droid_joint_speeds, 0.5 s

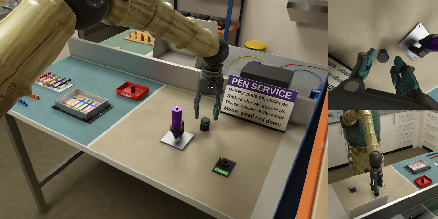R joints 121 -2 -15 64 17 -60 136, 950 -312 76, -1 2 -100, -47 88 2, 52. Torso joints 603. Base. Camera 193 -623 632, 69 45 -56, 55 -84 1

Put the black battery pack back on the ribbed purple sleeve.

[-0.03, 0.00, 0.00, 0.00, 0.00, 0.03, 0.00, 0.54, 0.000, 0.000, 0.000, 0.000]
